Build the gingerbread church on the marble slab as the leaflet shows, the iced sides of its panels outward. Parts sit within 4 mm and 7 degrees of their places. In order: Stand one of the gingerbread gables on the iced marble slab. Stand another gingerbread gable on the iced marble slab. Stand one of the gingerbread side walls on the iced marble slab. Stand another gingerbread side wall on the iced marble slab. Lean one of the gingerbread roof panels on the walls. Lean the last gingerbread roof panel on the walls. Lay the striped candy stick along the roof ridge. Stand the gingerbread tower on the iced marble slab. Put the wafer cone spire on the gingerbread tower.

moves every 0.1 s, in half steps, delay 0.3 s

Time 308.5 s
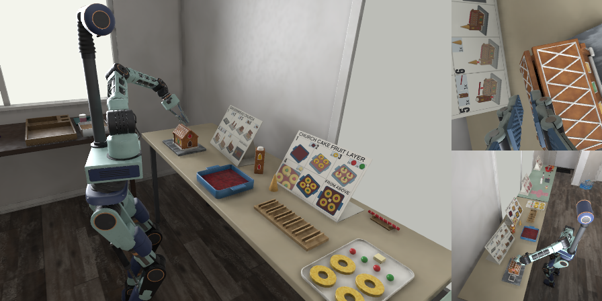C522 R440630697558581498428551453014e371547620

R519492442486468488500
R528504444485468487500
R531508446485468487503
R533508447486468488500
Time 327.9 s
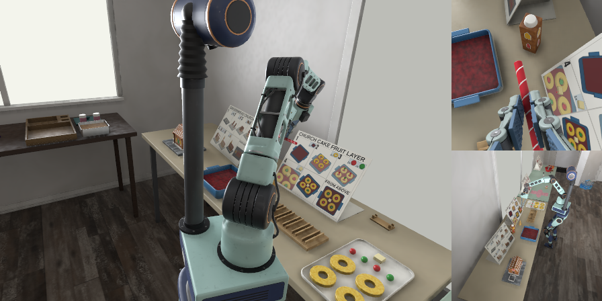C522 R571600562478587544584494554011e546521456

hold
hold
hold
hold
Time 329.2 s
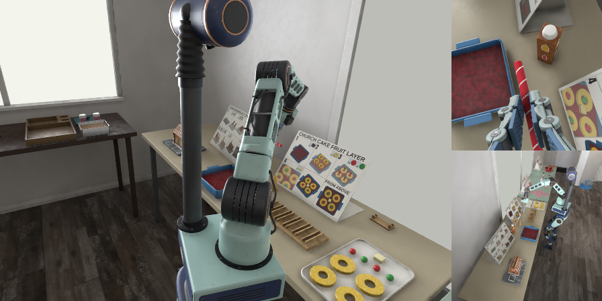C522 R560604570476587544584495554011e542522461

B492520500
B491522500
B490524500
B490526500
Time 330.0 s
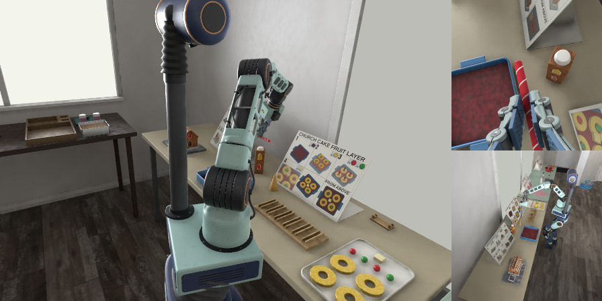C522 R547604585477587544584495554011e529523477

B486533500
B486535500
B485536500
B485537500
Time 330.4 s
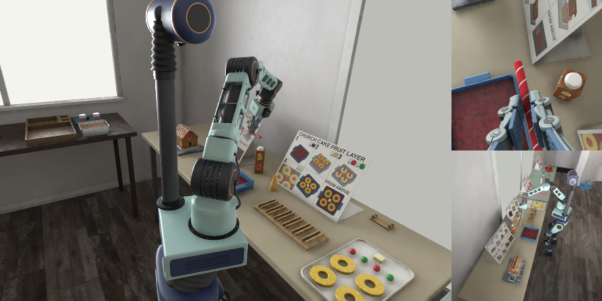C522 R538604597477587544584495554011e519523489

B484538499
B484539499
B484540500
B484540500
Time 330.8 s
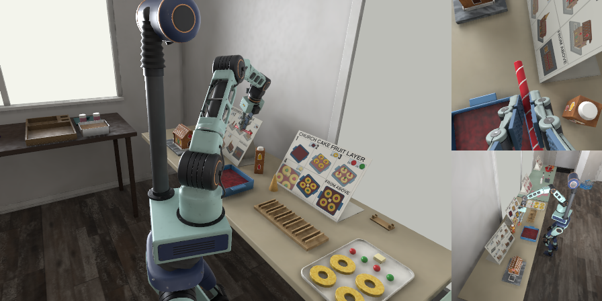C522 R527604611477587544584495554011e508523502

B483540500
B483540500
B484540500
B484540500
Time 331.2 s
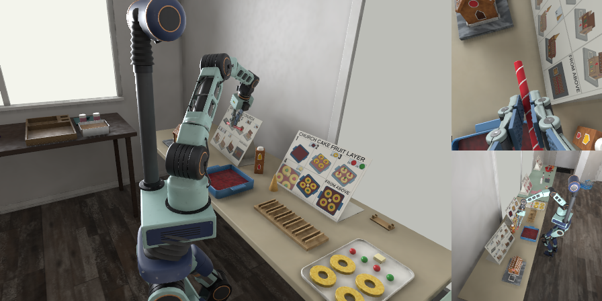C522 R515604625477587544584495554011e496523517

B484540500
B484540500
B484538500
B484537500
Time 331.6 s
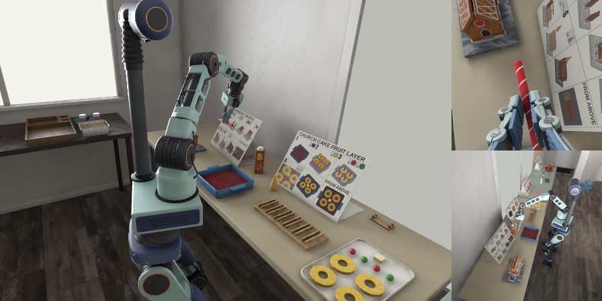C522 R503604640477587544584495554011e484523532

B485537500
B486536500
B486535500
B486533500
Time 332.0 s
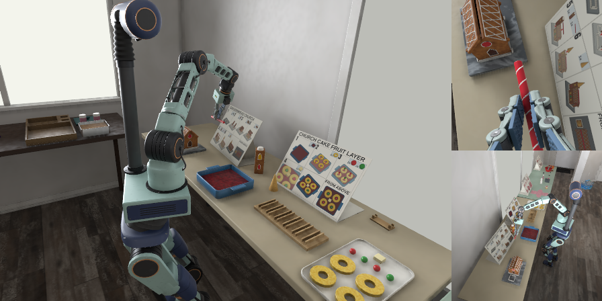C522 R492604654477587544584495554011e473523546

B487532500
B487530500
B488528500
B489527500
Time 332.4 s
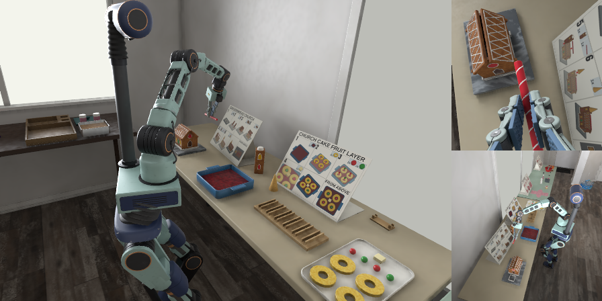C522 R482604666477587544584495554011e463523558

B490525500
B491523500
B492521500
B492519500
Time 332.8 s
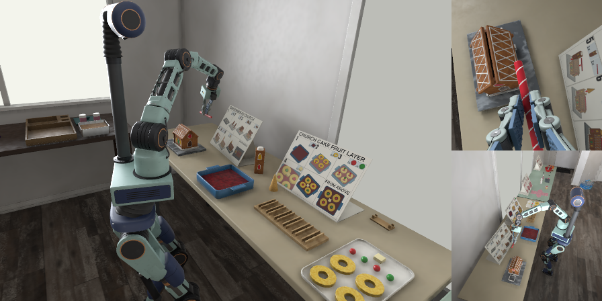C522 R474604677477587544584495554011e455523568

B493516500
B494514500
B495512500
B496510500
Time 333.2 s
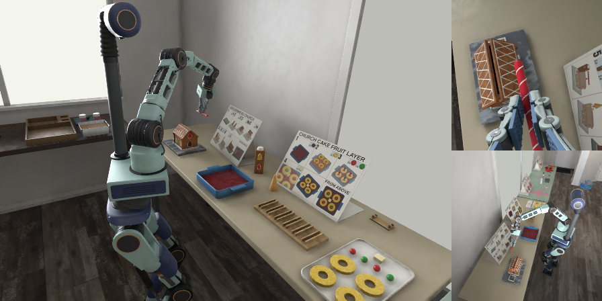C522 R468604684477587544584495554011e449523575

B497507500
B498505500
hold
hold
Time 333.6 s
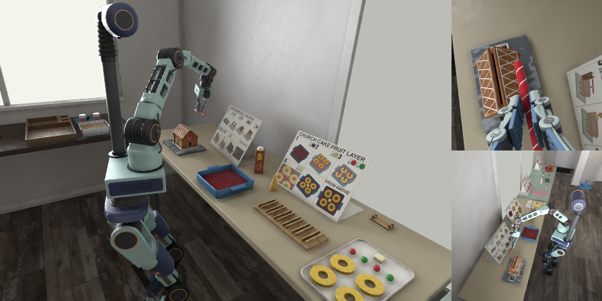C522 R465604687477587544584495554011e446523579

hold
R484510506
R465524515
R447538524499500502500
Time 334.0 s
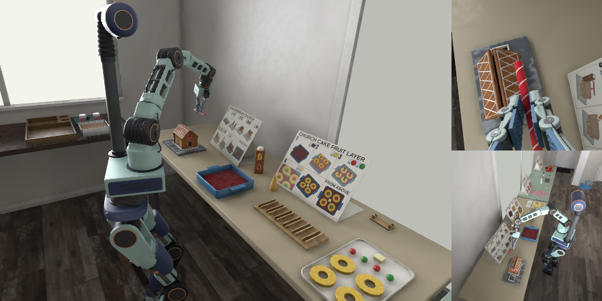C522 R465604688477587544584495554011e446523579

R438546527
R428548531499498504500
R425544531499498504500
R436550529499498504500
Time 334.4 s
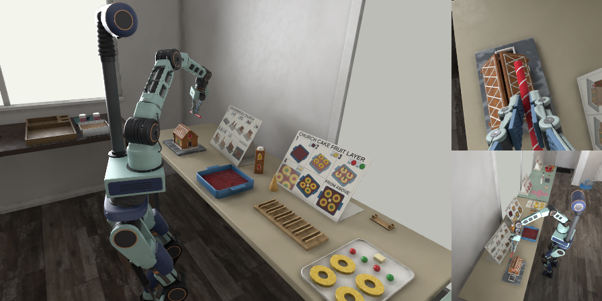C522 R455612692476587543584496554011e442525583

R452556520
R476552510
R492538502
R498520499
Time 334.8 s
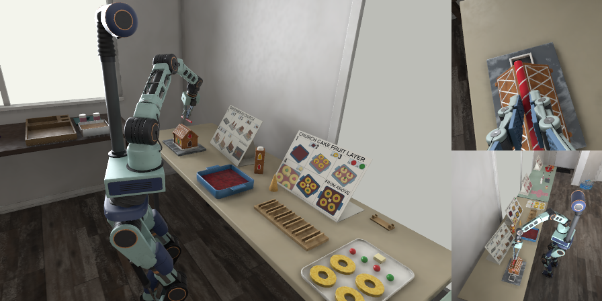C522 R441623698473587542583500555011e439532589

R500506500499500502500
hold
hold
R501500498
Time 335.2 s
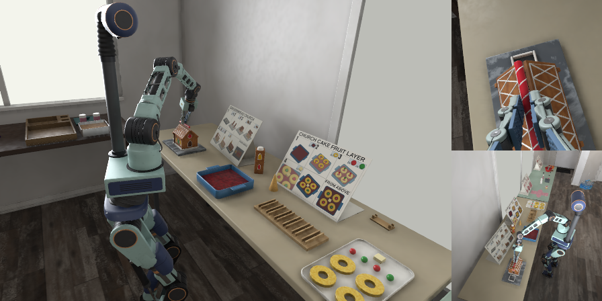C522 R440628698472587542583500555011e439534591

R502504501
R502508501502500501500
R503512502
R503510502
R502508501
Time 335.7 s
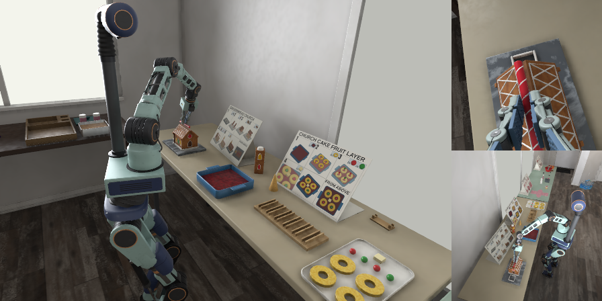C522 R440629698472587542583500555011e439534591

R500508500
R500508500
R500508500
R498508499
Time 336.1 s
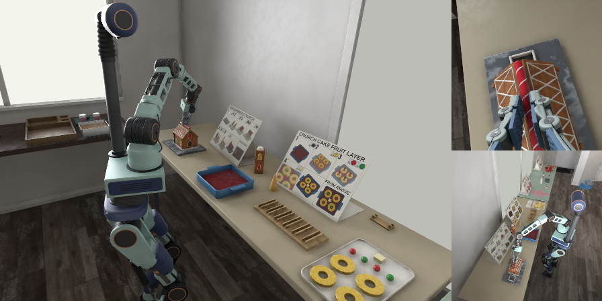C522 R440631699472586542583500555011e440535591

hold
R500500500
R500500500500500500500
hold
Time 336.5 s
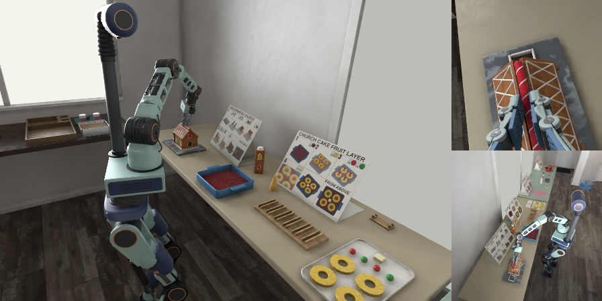C522 R441632698472586542583500555011e440535592

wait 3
R500500500500500500511
hold
hold
R497500501
hold
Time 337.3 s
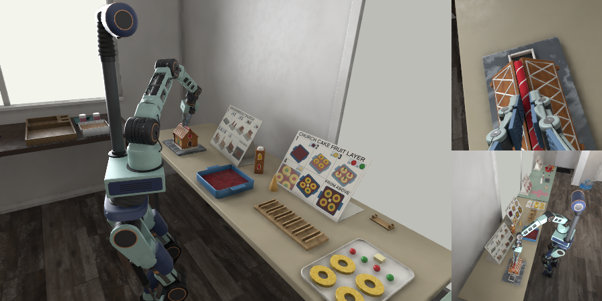C522 R441632699472586543584500555015e440535592

R500500500
hold
hold
hold
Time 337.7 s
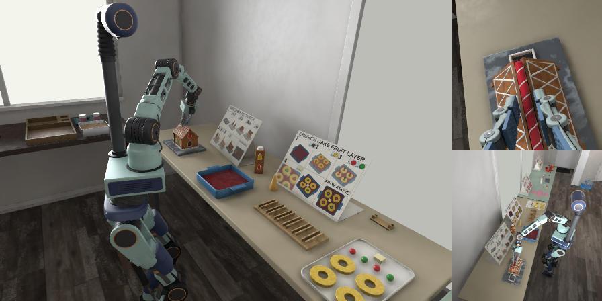C522 R440632698472586542584500555022e440535592

R507482493500502500500
R520464485502504501500
R548466462504508501500
R571482442506514502500
R582490433508516503500
R582490430508518503511
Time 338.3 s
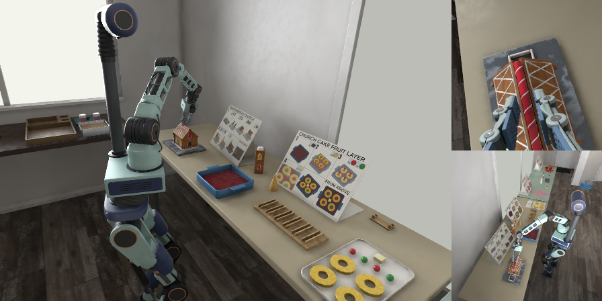C522 R443627696473586544585500553022e441530587

R586492428509518501500
R586492428509518501522
R586494431508518503500
R586496431508518503515
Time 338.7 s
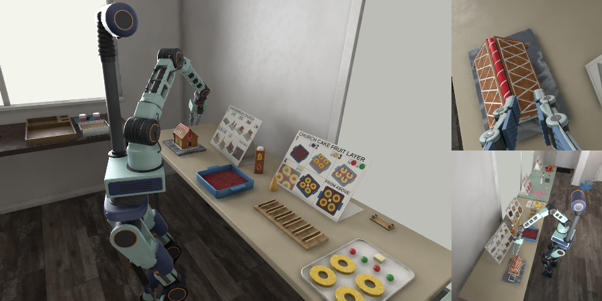C522 R462625682478582553591498541027e450519575

R584496431508518503500
R585496430508518503517
R585496430508518503500
R585498430508518503517
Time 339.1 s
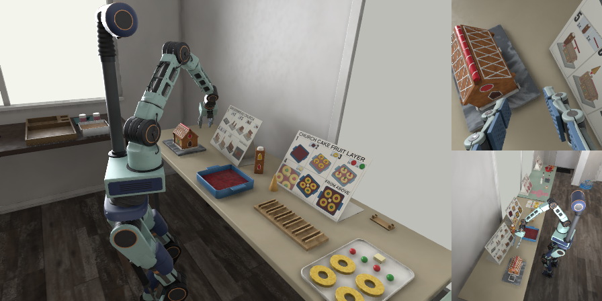C522 R481624666485578561596497528056e458514563

R585502430508518503500
R585504430509518501500
R586504428509520501500
R584506427508520503500
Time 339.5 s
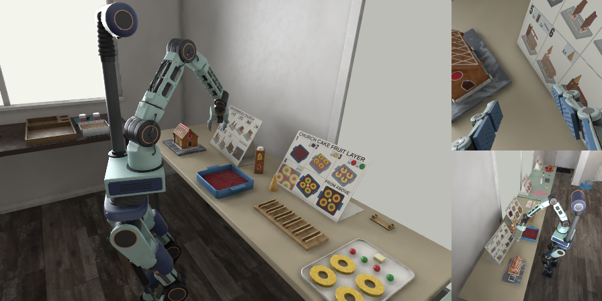C522 R500623651492574567599498514079e465512553

R583508426508518503500
R583508426509518501500
R581508425506514502500
R580508426504510501500
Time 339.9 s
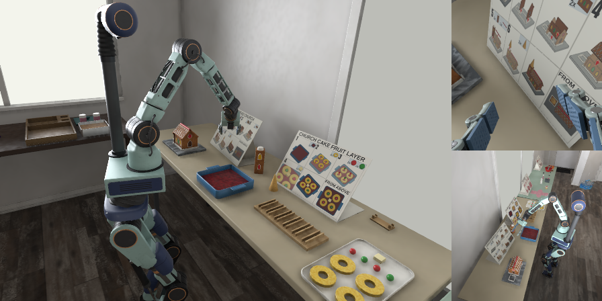C522 R519624635501569573600499500080e471513546

R584508424
R582508423
R581508425
R574508432
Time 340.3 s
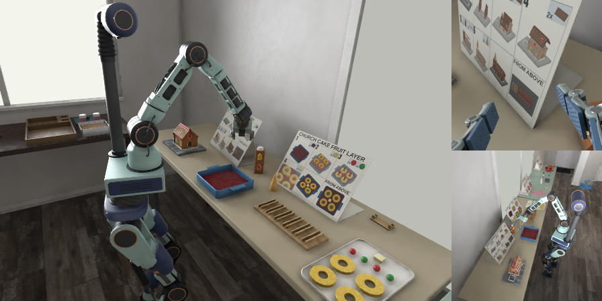C522 R537626619508565575600500490080e479516540

R559510446
R542510463
R522506481
hold
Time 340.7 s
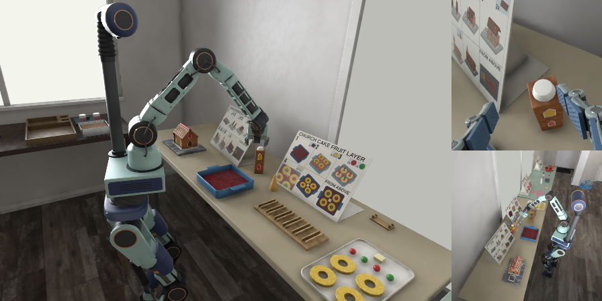C522 R554627604507565575600500490080e488522536

hold
hold
hold
hold
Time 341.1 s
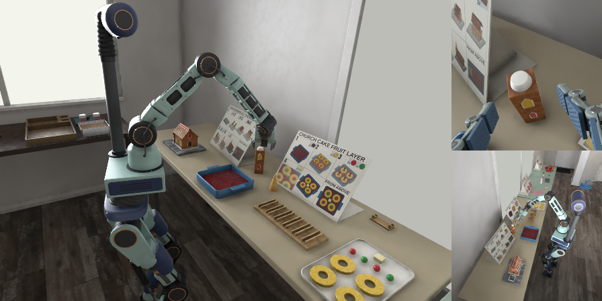C522 R558629600508565575600499490080e490523536

R499512516
R497526532
R498536542
R499536540
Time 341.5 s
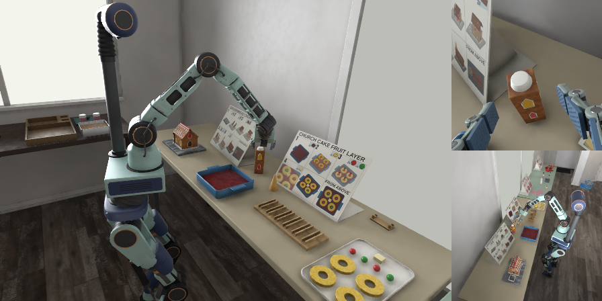C522 R558629601508565575600499490080e490523536

R501536537
R502538533500500500500
R502540528
R504536527500500500482
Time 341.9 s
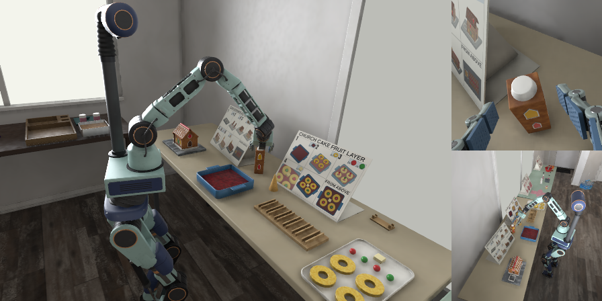C522 R558637610508565575600500490080e493529540

R502530526
R502524521
R502514511
hold
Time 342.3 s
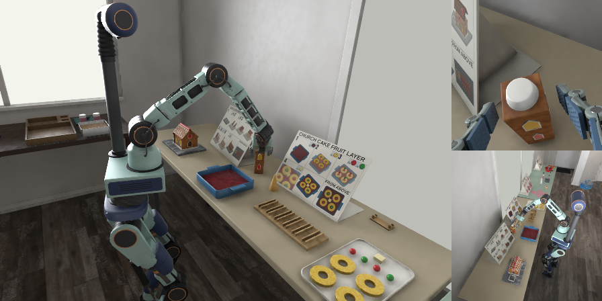C522 R558645616507565575600500491073e497535544

R500498500
R500498500500500500483
hold
hold
hold
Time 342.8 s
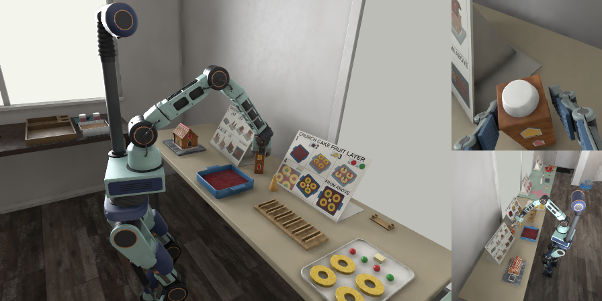C522 R558647618507566575600500491062e498536544

hold
hold
hold
hold
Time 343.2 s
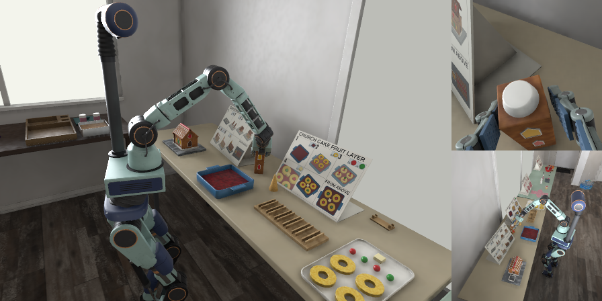C522 R558647618507566575600500491050e498536544

R500500500500500500494
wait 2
R500474500
R500444500
R496414502
R492400504
R487394508
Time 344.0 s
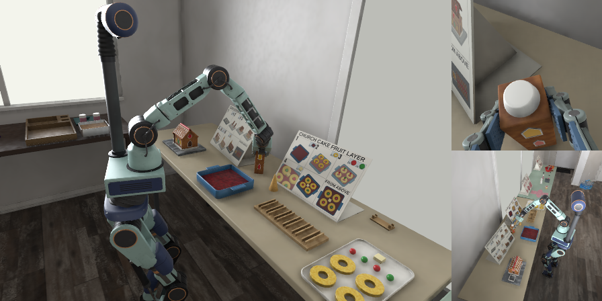C522 R558643618507565575600500491049e495533544

R483392510500500500500
R480392515
R474392521
R467396526
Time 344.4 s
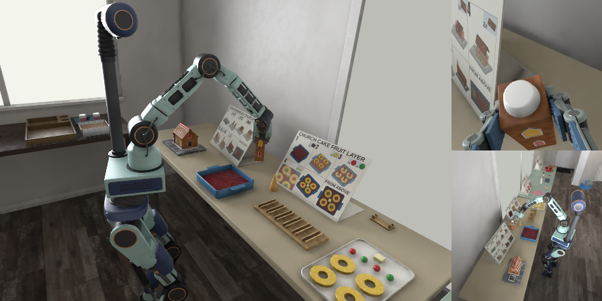C522 R556622619507566575600500491049e484520543

R464400528
R459404532503496499500
R452406538506494499500
R449412543508494498500
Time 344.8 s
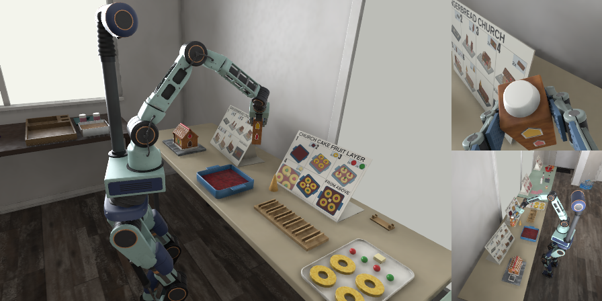C522 R550598623507566575600500491049e471511541

R444416549510492500500
R441424554512490501500
R436430558512488501500
R433438563512488501500
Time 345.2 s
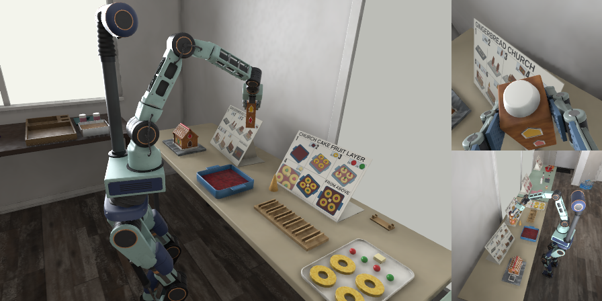C522 R539579632505562578600499494049e461505539

R429444568512490501500
R429454572510490500500
R426464576510490500500
R427474578509490501500
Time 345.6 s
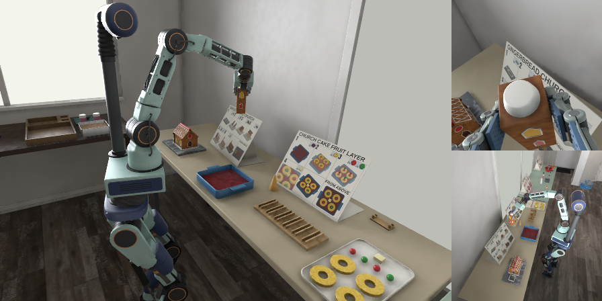C522 R524564645498556583600500502049e455503538

R426480580509488501500
R427488581507488500500
R426494583507490500500
R423500583506490502500
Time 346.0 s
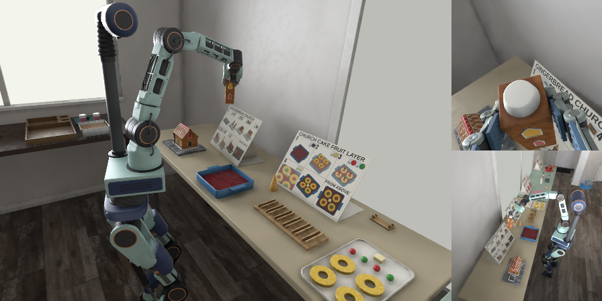C522 R508557661491551586599500510049e453503542

R424504579504490501500
R425510577503490499500
R424514579503490499500
R424520579502490501500
